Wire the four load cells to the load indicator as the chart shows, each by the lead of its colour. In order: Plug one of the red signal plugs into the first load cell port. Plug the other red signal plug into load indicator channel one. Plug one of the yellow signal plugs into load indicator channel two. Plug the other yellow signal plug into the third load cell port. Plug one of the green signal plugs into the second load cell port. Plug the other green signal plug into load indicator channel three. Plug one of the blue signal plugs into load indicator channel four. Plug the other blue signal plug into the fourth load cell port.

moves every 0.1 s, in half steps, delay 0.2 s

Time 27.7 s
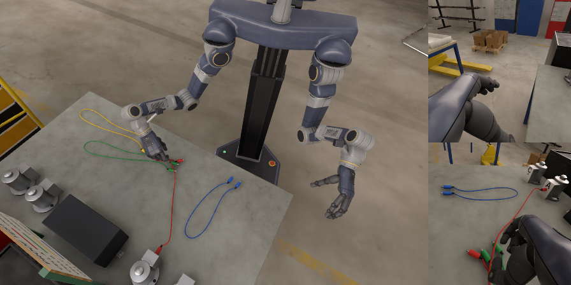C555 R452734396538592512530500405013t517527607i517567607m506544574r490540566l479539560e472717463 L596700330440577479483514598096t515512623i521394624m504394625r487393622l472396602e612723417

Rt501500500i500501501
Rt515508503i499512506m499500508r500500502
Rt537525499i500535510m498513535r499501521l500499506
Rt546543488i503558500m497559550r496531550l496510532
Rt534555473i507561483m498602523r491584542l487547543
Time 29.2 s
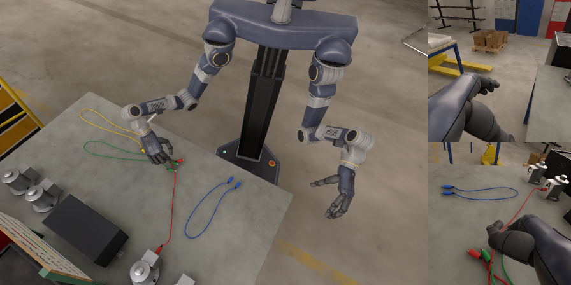C555 R452734395538592512530500405000t541569588i516565628m505550597r488550599l473559597e472717463 L596700330440577479483514598096t515512623i521394624m504394625r487393622l472396602e612723417

Rt495495498i501496499m500500495r500500494l503500491
R506502503500500502500t498496500l501500496
R529518505497500508500t498498499i500498500
R557536508494500517500t498498499
R582554512493500525500
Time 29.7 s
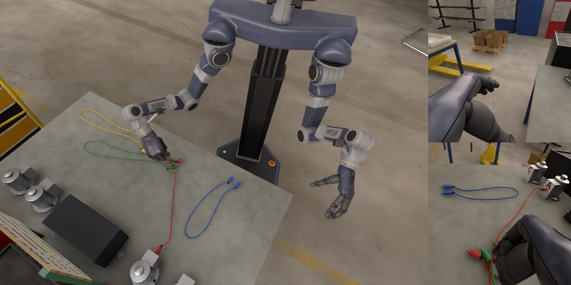C555 R453735396537592511530500405000t523545582i518547624m506544574r490540567l478539560e473717463 L596700330440577479483514598096t515512623i521394624m504394625r487393622l472396602e612723417

R586558511493500527500t499500499
R555546508496500517500
R519532504
R500522502
R496512502
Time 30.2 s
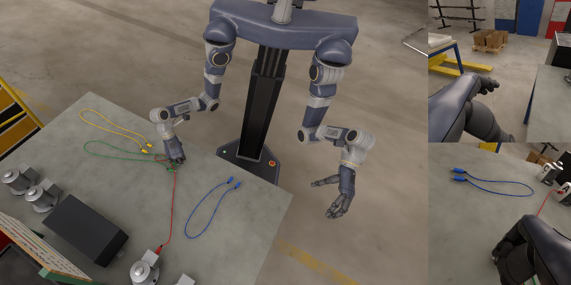C555 R470748397520598506530500405000t521544581i517546624m506544574r490540566l478539560e498726468 L596700330440577479483514598096t515512623i521394624m504394625r487393622l472396602e612723417

R497504512
R496500522
R495498529
R493498531
R493500529
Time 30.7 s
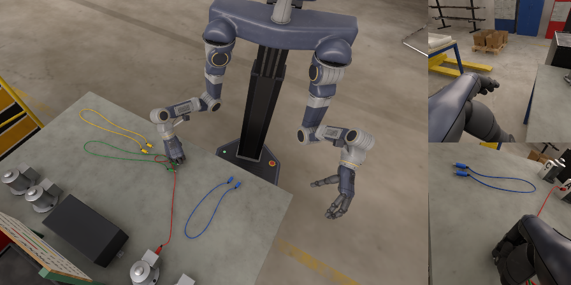C555 R469750400520598506530500405000t521544580i517546624m506544574r490540566l478539560e500726469 L596700330440577479483514598096t515512623i521394624m504394625r487393622l472396602e612723417

R495500527
R496498521
R497490512
R500470502
R495450490
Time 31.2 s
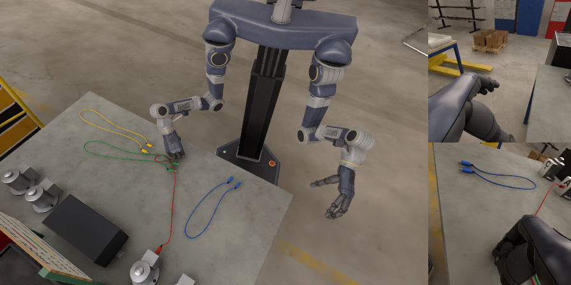C555 R467750407520598506530500405000t521544580i517546624m506544574r490540566l478539560e503726469 L596700330440577479483514598096t515512623i521394624m504394625r487393622l472396602e612723417

R474434481
R455430474
R468456483
R490486497
R500498502498500500500
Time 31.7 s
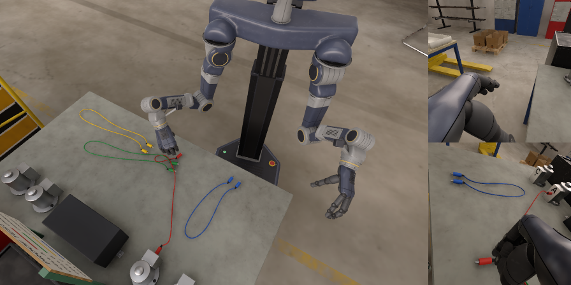C555 R461736402520598507530501405000t521544580i517546624m506544574r490540566l478539560e490724467 L596700330440577479483514598096t515512623i521394624m504394625r487393622l472396602e612723417

hold
Ri500502501
Rt500502507i498512503
Rt498491531i497531505
Rt495465543i497544502
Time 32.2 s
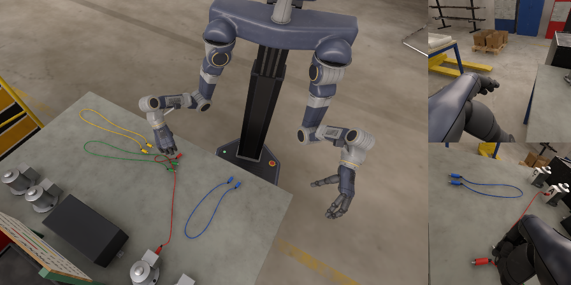C555 R460735402520598506530500405000t521544581i517548624m506544574r490540566l478539560e488724467 L596700330440577479483514598096t515512623i521394624m504394625r487393622l472396602e612723417

Rt495447533i500543497l501500500
Rt497455514i501530495
Rt499473500
Rt499490498
hold
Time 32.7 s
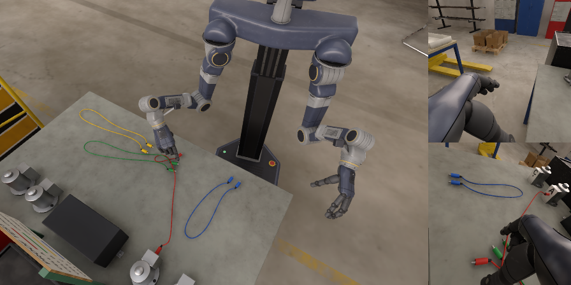C555 R460735402520598506530500405063t516494625i515600626m506544574r490540566l478539560e488724467 L596700330440577479483514598096t515512623i521394624m504394625r487393622l472396602e612723417

hold
R500502500502492498500t500504501i500495501
R498504498502484496500t500511501i499488501
R496506496501480494500t500513501i499488501e464488498
R495508494503476494500t500512499i500492499
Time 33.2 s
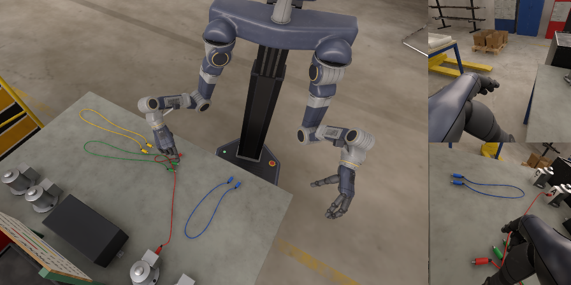C555 R460736402521597508536500407063t515493624i515598626m506544574r490540566l478538560e485723466 L596700330440577479483514598096t515512623i521394624m504394625r487393622l472396602e612723417

R493510493503472494500t500510493i500491490
R495510490503470492500t500512486i500490485
R495510490505470491500t501510484i501490484e450476485
R495508492505470493500t501510488i502491490e447470489
R495508494505472493500t501512494i502490496e449468491
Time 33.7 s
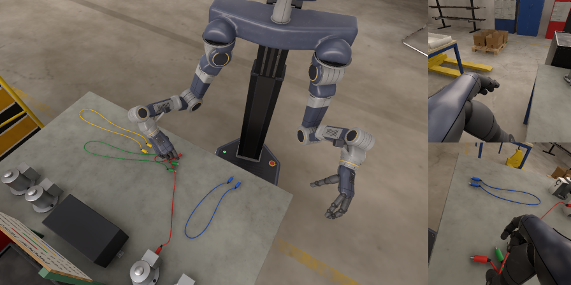C555 R459738400525596517556500417035t515512615i515581614m506544574r490540566l478538560e476719464 L596700330440577479483514598096t515512623i521394624m504394625r487393622l472396602e612723417

R497508494505474493500i501490499e453468489
R497508494504478496500t500503499i500495500e457470488
R497506494504480496500i500497500e463472490
R498504496504484496500t500499500
R500504496502488498500t500501500e479480490
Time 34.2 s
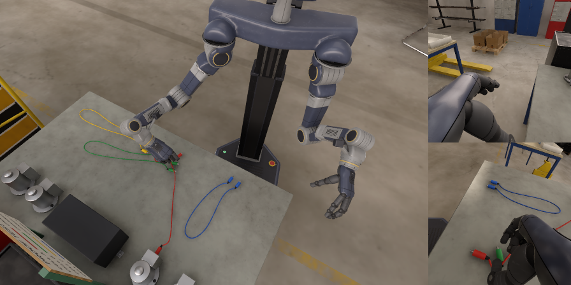C555 R457741398524593528575500434017t517524606i517569608m506544574r490540566l478538560e463711462 L596700330440577479483514598096t515512623i521394624m504394625r487393622l472396602e612723417

Rt501504500i500499500
R500500502500498500500t500501500i500498500l500501499
Rt501504499i501494498m500500498r500500498l501501498
Rt500501500i500499500m500500501r500500499l501500500
R505502506i500501500m500500501r500499500
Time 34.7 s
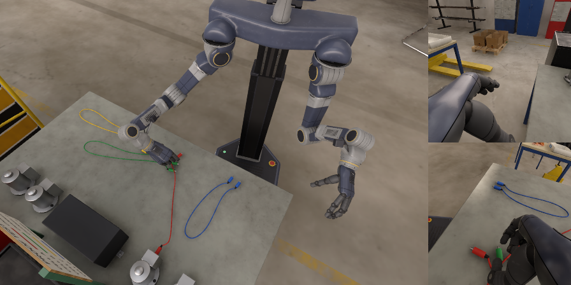C555 R457742398524592531580500440014t517526606i517566607m506544573r490540566l478539559e458707460 L596700330440577479483514598096t515512623i521394624m504394625r487393622l472396602e612723417

R521528524t500500501r500500501l500500501e507508529
R534554541e512514553
R525556532e512512539
R509542513
R502528502
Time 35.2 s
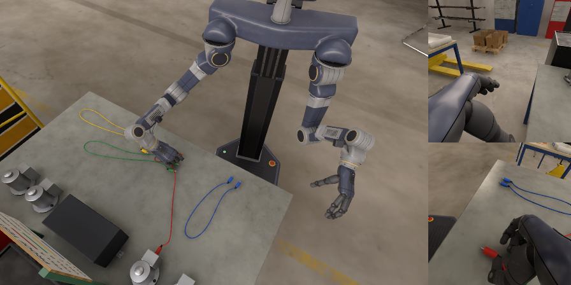C555 R461751403524592531580500440013t517527607i517567607m506544574r490540566l479539560e461710468 L596700330440577479483514598096t515512623i521394624m504394625r487393622l472396602e612723417

R502518500
hold
hold
R500508504
hold
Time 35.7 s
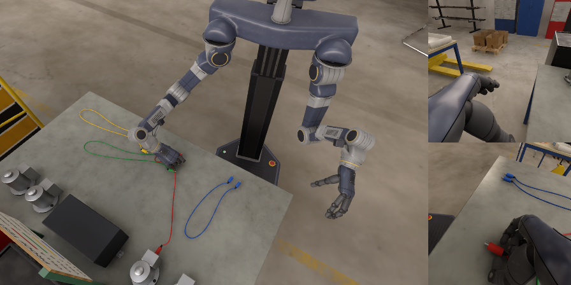C555 R462754403524592530580499440013t517527607i517567607m506544574r490540565l479539560e461710468 L596700330440577479483514598096t515512623i521394624m504394625r487393622l472396602e612723417

hold
hold
Rr500500502 L500498502
R500502504
R500482502
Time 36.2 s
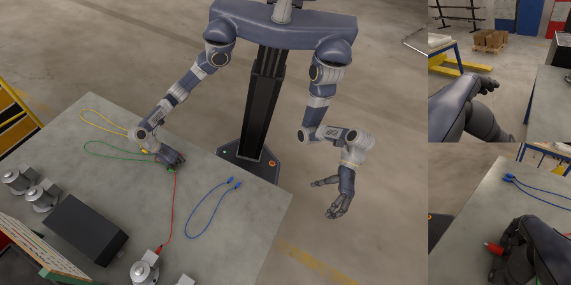C555 R462754403523593529580499440013t517527607i517567607m506544574r490540565l479539560e461710468 L596700330440577479483514598096t515512623i521394624m504394625r487393622l472396602e612723417

R500456500
R498430498e468472503
R498420498r500500499e455458509
R498432500e457458508
R500452500e468466505
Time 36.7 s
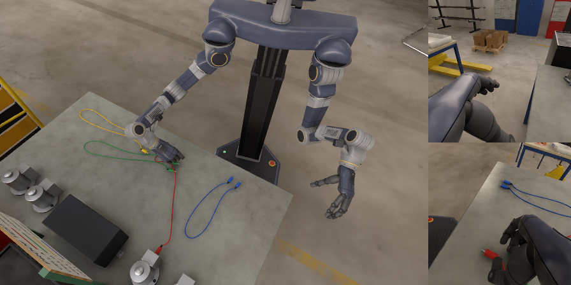C555 R461744403523592531580500440013t517527607i517567607m506544574r490540567l479539560e458708468 L596700330440577479483514598096t515512623i521394624m504394625r487393622l472396602e612723417

R502474500e482480502
hold
hold
R500498502
hold
hold
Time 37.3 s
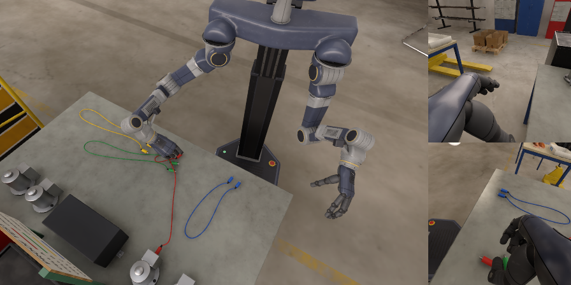C555 R461735402524592531580500440013t517527607i517567607m506544574r490540566l479539560e451701470 L596700330440577479483514598096t515512623i521394624m504394625r487393622l472396602e612723417

R504528504496482502500
R509558505494464505500
R511566507492458505500
R507560507492464505500
R505552506494478503500
R504542504
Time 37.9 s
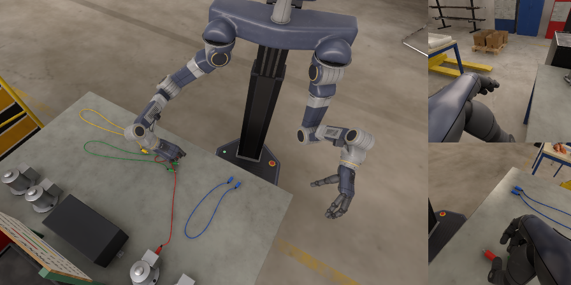C555 R462746403514594532592500461013t517527607i517567607m506544574r490540566l479539560e452702466 L596700330440577479483514598096t515512623i521394624m504394625r487393622l472396602e612723417

R502528502
R500516502
hold
R500504502500500502500
hold
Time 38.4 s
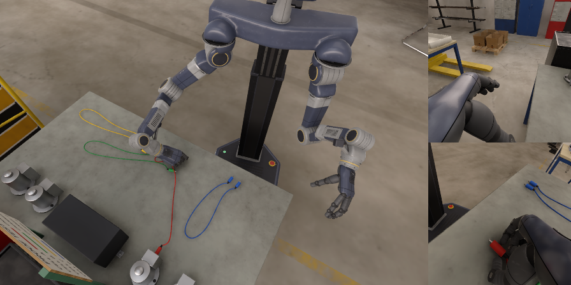C555 R462755404511595531594500467013t517527607i517567607m506544574r490540566l479539560e454703465 L596700330440577479483514598096t515512623i521394624m504394625r487393622l472396602e612723417

hold
Rr500500501
R500488502e492492499
R500464500e486486499
R500440498e484480498
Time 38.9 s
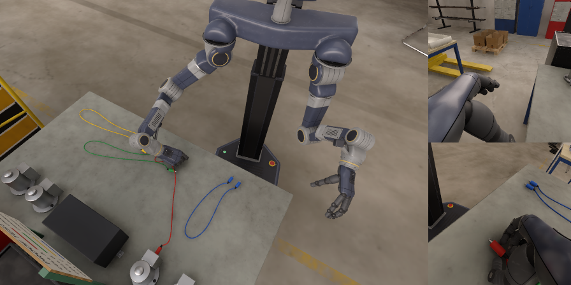C555 R462754403510595530594500467013t517527607i517567607m506544574r490540566l479539560e453703465 L596700330440577479483514598096t515512623i521394624m504394625r487393622l472396602e612723417

R500424498e474468501
R500424498e464456502
R500440500e466456501
R502462500e478468500
R502484500e490484499
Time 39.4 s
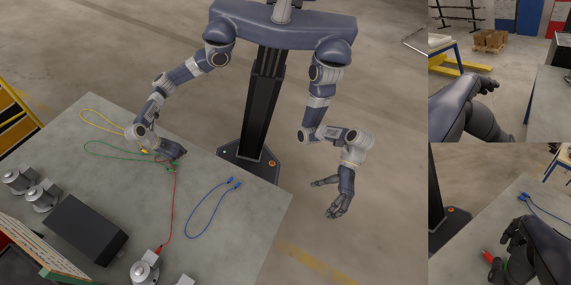C555 R461737403510595531594501467013t517527607i517567607m506544574r490540566l479539560e446694466 L596700330440577479483514598096t515512623i521394624m504394625r487393622l472396602e612723416

hold
hold
R500528504496518500500
R501556506490536503500
R501566508488542505500
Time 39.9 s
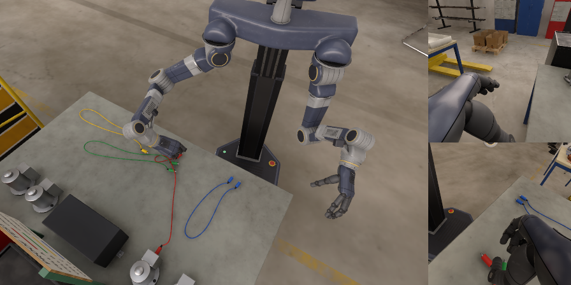C555 R461737402512595529592500462013t517527607i517567607m506544574r490540566l479539560e446694468 L596700330440577479483514598096t515512623i521394624m504394625r487393622l472396602e612723417

R501560506491538507500
R500552502494522505500
R502542500e513512507
R500530502e504504502
R500518502e504502500
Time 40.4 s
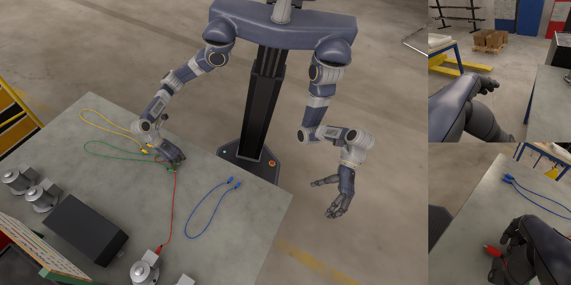C555 R461752403515597520580500439013t517527607i517567607m506544574r490540566l479539560e455703478 L596700330440577479483514598096t515512623i521394624m504394625r487393622l472396602e612723416

hold
hold
hold
R502500500500502500500
hold
